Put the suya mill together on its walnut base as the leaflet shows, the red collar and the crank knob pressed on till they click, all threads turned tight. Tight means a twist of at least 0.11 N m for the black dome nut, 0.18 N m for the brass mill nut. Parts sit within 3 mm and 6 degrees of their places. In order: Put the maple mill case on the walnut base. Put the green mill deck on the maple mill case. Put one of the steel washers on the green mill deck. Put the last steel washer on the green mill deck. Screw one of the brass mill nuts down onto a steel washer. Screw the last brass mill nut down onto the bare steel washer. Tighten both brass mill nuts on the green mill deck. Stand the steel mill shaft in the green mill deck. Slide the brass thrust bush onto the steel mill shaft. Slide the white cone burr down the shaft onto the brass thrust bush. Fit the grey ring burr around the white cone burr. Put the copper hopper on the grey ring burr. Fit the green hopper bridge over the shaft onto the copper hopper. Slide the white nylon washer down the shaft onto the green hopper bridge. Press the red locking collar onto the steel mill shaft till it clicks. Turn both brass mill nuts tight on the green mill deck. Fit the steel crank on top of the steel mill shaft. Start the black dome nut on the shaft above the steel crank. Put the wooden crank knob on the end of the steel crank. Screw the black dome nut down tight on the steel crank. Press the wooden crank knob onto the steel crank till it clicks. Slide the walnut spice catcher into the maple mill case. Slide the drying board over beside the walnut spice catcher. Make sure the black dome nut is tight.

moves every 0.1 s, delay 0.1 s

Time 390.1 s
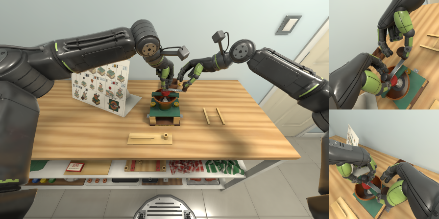C546 R520569356440576477465500594037t515521624i524573625m506573626r490541566l478539559e609553290 L502572353500600499466499406020t515471624i523436625m506435625r490460566l478461559e421533303 E500546

Lt501483495i499507498m499507497r500500498l501500499
L498499498500516500500t503470487i498514495m499514493r500500497l501500497
L498499498499541500500t504465483i498516493m499518491
L497499499499548500500t504468484i498515494r500500497l501500497
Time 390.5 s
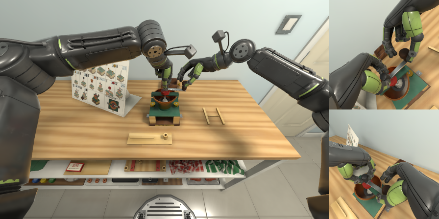C546 R520569356440576477465500594037t515521624i524573625m506573626r490541566l478539559e608553290 L502572353500600499467499406013t516466623i523439624m506436625r490460564l479461557e423530303 E500546

L497499499500547499500t503468485i498516494m500519491r500500497
L498499499500546499500t502470486l500500498
L499499499500546500500t501472487i498515495m499517492r500500497l500500498
L499499499500548500500t500476490i498511496m498513495l500499498e522524511
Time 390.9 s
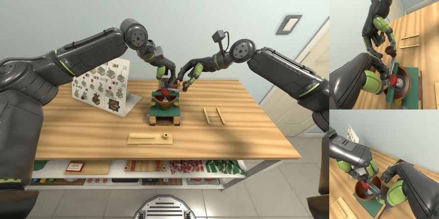C546 R520569356440576477465500594037t515521624i524573625m506573626r490541566l478539559e609553290 L501571353499600499413499450013t517466623i523439624m507436625r490460561l479460555e418540304 E500546

L498500499500550500500t500480492i499509497m499511496r500499497l500499498
L498500499500544499500t500489496i500505498m501506497r500500499l500500499
L499500498500527499500t500499500i500501500m501501500r500500501l500501501
L500500498500502500500t500502500i500498500m500498500
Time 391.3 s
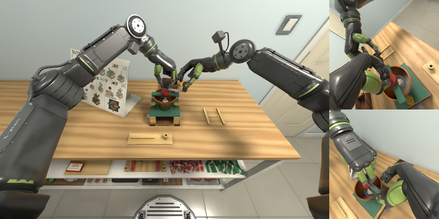C546 R520570356440576477465500594037t515521624i524573625m506573626r490541566l478539559e609553290 L501572354500600499401500514014t517467623i524439624m506436625r490460558l478460553e429548308 E500546

L499499498501473501500t500503500i500496500m500496500
L498499499501455501500t500507500i500493500m500494500r500500502l501500502e466493491
L499498498501451500500t499508500i500494501m500495500
L501498498500452500500t499505501m500499500r500500502
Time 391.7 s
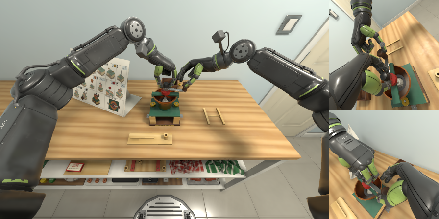C546 R520569356440576477465500594037t515521624i524573625m506573626r490541566l478539559e609553290 L501571353499600500404499471026t516473624i524433625m506431625r490460561l479461555e423546306 E500546

L502498499500452499500r500500502l500500502
L502499499501452499500r500500502
L501499499500450500500r500500502l500500502e516487503
L501498499500448500500r500500502l500500502
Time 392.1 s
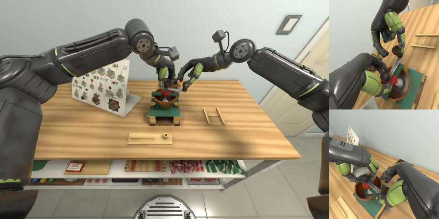C546 R520569356440576477465500594037t515521624i524573625m506573626r490541566l478539559e609553290 L502572353500600499448499415030t516476625i524431625m506431625r490460563l478461557e419539304 E500546

L501498499501462499500r500500502
L500498499501483500500r500500502l500500502
hold
L498499499
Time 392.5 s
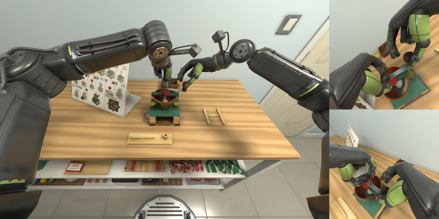C546 R520569356440576477465500594037t515521624i524573625m506573626r490541566l478539559e609553290 L502571353500600500489500401030t516476625i524431625m506431625r490460566l478461559e426535305 E500546

hold
hold
L499500499500502500500t499494500i500505500m500504500
hold
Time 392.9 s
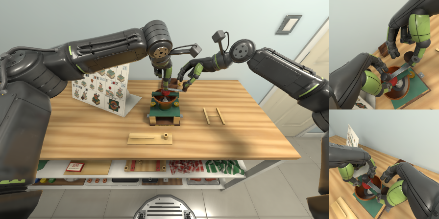C546 R520569356440576477465500594037t515521624i524573625m506573626r490541566l478539559e609553290 L502571353500600500489500401030t516476625i524431625m506431625r490460566l478461560e427535305 E500546

L499499499499502499500t500494500i500505500m500504500
L499499499499506499500t500496500i500504500m500504500
L498499498500524500500t501491498i499505499m500504499r500500499l501500499
L498499498500542500500t502477491i498511496m500510495r500500497l501500497
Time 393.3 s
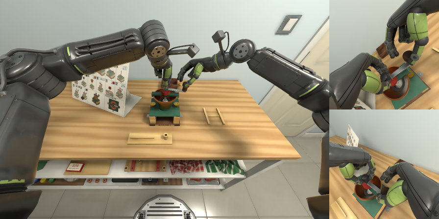C546 R520569356440576477465500594037t515521624i524573625m506573626r490541566l478539559e609553290 L502572353500600499479499402018t515469625i524437626m506436625r490460566l478461560e425536305 E500546

L497500499500549500500t503469486i498515494m500515493
L497499499500549499500t502477491i499511496m500512495r500500497l501500497
L498499499500549499500t501479491r500500497
L498499499500549499500t501482493i498509497m499511496r500500497l500500498
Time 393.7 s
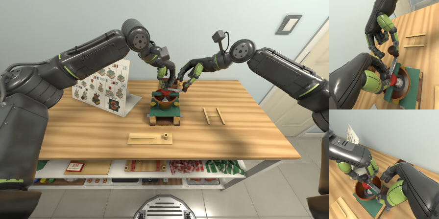C546 R520569356440576477465500594037t515521624i524573625m506573626r490541566l478539559e609553290 L501572353500600499420499441014t516466624i524439625m506436625r490460562l479461556e419544305 E500546

L499499499500550500500t500484494i498508497m499509496r500500497l500500498e523509507
L499499499500550500500t500487496i499506498m500508497
L499499499500537499500t500495498i500503499m501503499r500499500
L499499498501518499500t500501500i501500500m501499500r500500502l500500501
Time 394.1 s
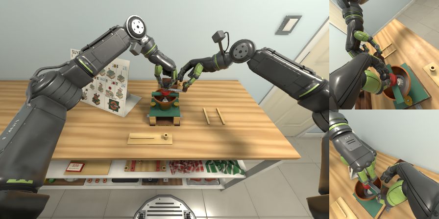C546 R520569356440576477465500594037t515521624i524573625m506573626r490541566l478539559e609553290 L501572354499600499400499509014t516467624i524439625m506436625r490460559l479461554e428548308 E500546

L499499498501490500500t500502500i500497500m500497500
L499499499501463501500t500503500i500495500m500495500
L499499499500451501500t500506500i500494500m500494500r500500502l500500502e468492491
L500498498500451500500i500495500m500498500r500500503
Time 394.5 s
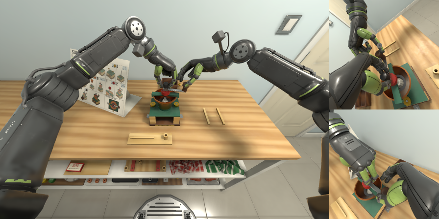C546 R520569356440576477465500594037t515521624i524573625m506573626r490541566l478539559e609553290 L501572354499600500402499482022t516470624i524435625m506432625r491460561l479461555e426549307 E500546

L501498498501452499500t499504500r500499503
L501499499501452500500r500500502l500500502
L501499499500451500500t499496500i499503500m500504500r499500502l500500503
L502498499500449499500m500504500e518477501
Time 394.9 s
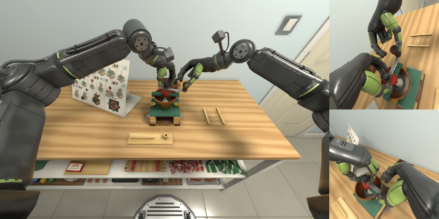C546 R520569356440576477465500594037t515521624i524573625m506573626r490541566l478539559e609553290 L501572353499600499439499421029t515475624i524431625m506431625r491460565l478461558e418542304 E500546

L501498499501456499500i500503500m500504500
L500498499501473500500t500497500i500503500m500504500
L499499499500498500500i500503500m500504500
L498499499499527500500t500498500i500503500
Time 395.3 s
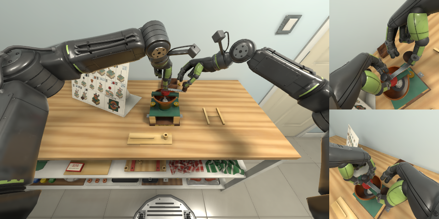C546 R520569356440576477465500594037t515521624i524573625m506573626r490541566l478539559e609553290 L502571354500600500486500401020t515470624i524435625m506436625r490460566l478461560e425534305 E500546

L497500498499546500500t501489497i499503499m500505498r500500499l501500499
L496500499500550500500t502475491i498510497m499511495r500500497l501500497
L497500499500549499500t504465483i498515494m499518491e493518501
L499499499499548499500t503468484i498515494r500500497l501500497
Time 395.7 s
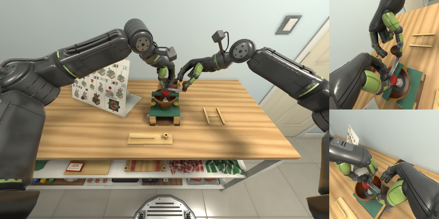C546 R520569356440577477465500594037t515521624i524573625m506573626r490541566l478539559e609553290 L501572353499600499429499430014t516467623i523438624m506436625r490460564l479461558e419541304 E500546

L499499499499548499500t502468485i498517494m499520491r500500497
L499499499500550499500i497516494l501499498
L498499499500549499500t501477490i498511496m500515493l500500498
L499500498500534499500t500493498i499501500m501506498r500500501l500500501
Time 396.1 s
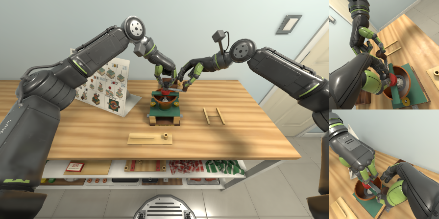C546 R520569356440576477465500594037t515521624i524573625m506573626r490541566l478539559e609553290 L501571354499600499400499496011t517465623i523441624m503437625r490460561l479460555e424547307 E500546

Lt500502500i500497500m501499500
L499499499501484501500t500503500i500495500m501496500
L499499499501460501500t500504500i500493500m501494500e467495492
L499499498501451500500t499507501i500492501m501495500r500500502l500500502
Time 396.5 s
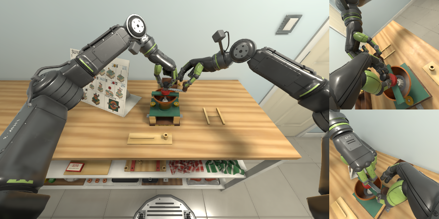C547 R520569356440576477465500594037t515521624i524573625m506573626r490541566l478539559e609553290 L501572354499600499400499497018t517469623i523437624m505434625r490460562l479460556e429548308 E500546

L500498498501451500500i500495501m501497500
L501498499500452500500t498504501m501499500r500500502
L501498499500453500500t499502500r500500502l500500502
L502499499500452500500e510487501
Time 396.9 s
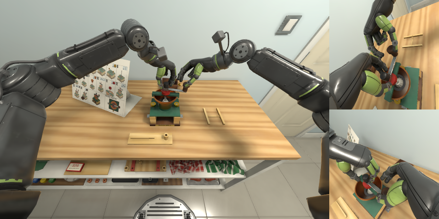C546 R520569356440576477465500594037t515521624i524573625m506573626r490541566l478539559e609553290 L501572353499600499428499431030t516475624i523431625m506430625r490460564l478460558e418542304 E500546

L502499499500448499500r500499501
L501498499501454499500
L500498499501475500500l501501500
hold
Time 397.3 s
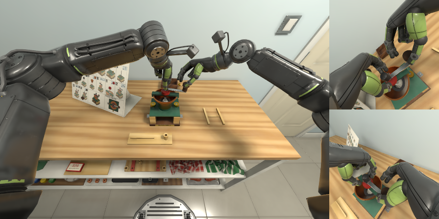C546 R520570356440576477465500594037t515521624i524573625m506573626r490541566l478539559e609553290 L502572353501600500486500401030t515476624i523430625m506430625r490460566l478460559e425536305 E500546

hold
hold
hold
L499499500500501500500t500497500i500502500m500504500
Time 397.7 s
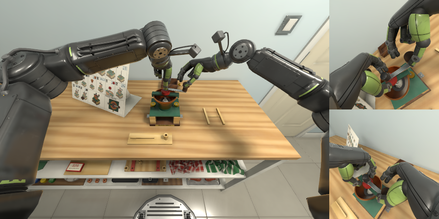C546 R520570356440576477465500594037t515521624i524573625m506573626r490541566l478539559e609553290 L502572354501600500489500401030t515476624i523430625m506430625r490460566l479461559e426535305 E500546

L500499500500502500500t500496500i500504500m500505500
L499499500500502500500m500505500
L498499499500503500500t500497500i500504500m500505500
L498499498500503500500t499497500i500504500
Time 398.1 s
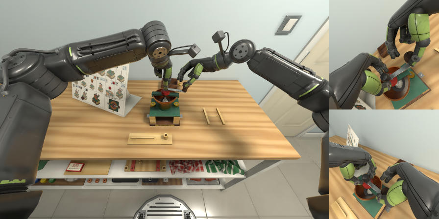C546 R520569356440576477465500594037t515521624i524573625m506573626r490541566l478539559e609553290 L502572354500600500486500401022t516472624i523434625m506435626r490460566l479461559e426536305 E500546

L498499496500506500500t499497500
L498499496499523500500t501489497i499504499m500506497r500500499
L498500498499541500500t502480493i499508497m500510495r500500497l500500497
L497500499500548499500t502479492i499509497m500511495l501500497
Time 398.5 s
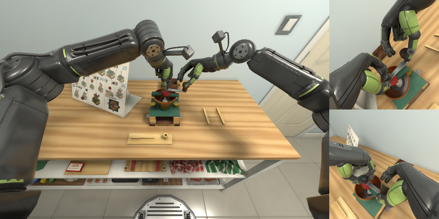C546 R520569356440576477465500594037t515521624i524573625m506573626r490541566l478539559e609553290 L502572353499600499461498408016t516469624i523437625m506438625r490460565l479461559e423538305 E500546

L497499499500548499500t502476490i498511496m500513494r500500497
L497499499500548500500t501473489i498513495m499515493r500500497l501499497
L498499499500549500500t501471487i498515494m499517492
L499500499500549499500t501472487m499516492r500500497l500500498
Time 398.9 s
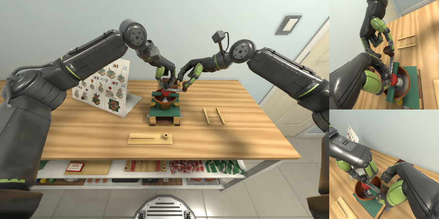C546 R520569356440576477465500594037t515521624i524573625m506573626r490541566l478539559e609553290 L501572353499600499410499457014t517467623i524438625m506438625r490460561l479461555e419546305 E500546

L499500499500549499500t500477491i498511496m500514494l500500498
L498499498500537500500t500491497i499504499m500506498r500500499l500500499
L499499498501518500500t500501500i500499500m500499500r500500502l500500501
L499499499501490501500t500503500i500497500m500497500r500500502e490496497
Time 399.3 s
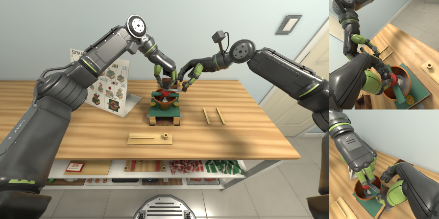C547 R520570356440576477465500594037t515521624i524573625m506573626r490541566l478539559e609553290 L501572353500600499401500516015t517467623i524437625m506437625r491460559l479460553e431549308 E500546

L498499499500463501500t500505500i500496500m500495500
L498499498501451500500t499506501i499494501m500494500r500500502l500500502
L499499498501451500500t498506501i499495501r500500503l500500503
L501498498500452499500m501498500r499499503l500500504
